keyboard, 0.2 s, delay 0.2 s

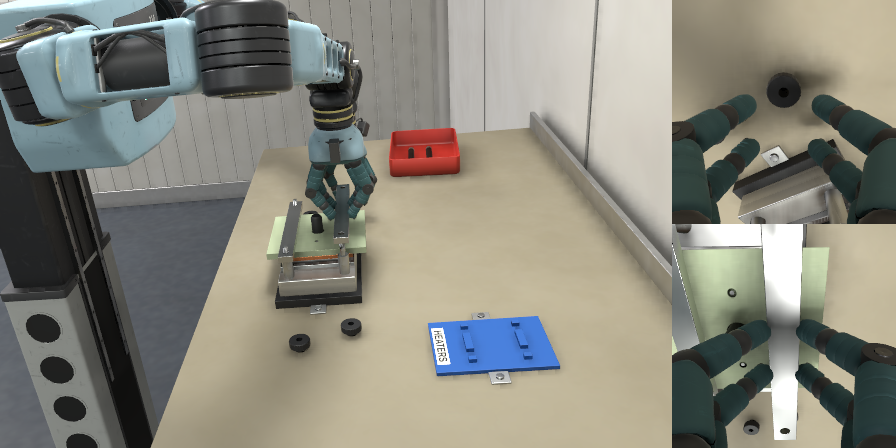R -30 420 962, 0 100 0, 100 0 -3, 16, tips 18 -16 130, 19 16 130, -19 16 130, -19 -16 130. L -27 483 1136, -1 100 0, 84 1 -54, 37, tips 19 27 131, 19 -27 131, -19 -26 131, -19 27 131. Base. Camera 530, -4 42 91, 100 9 0

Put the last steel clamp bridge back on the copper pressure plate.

R> f4 x14
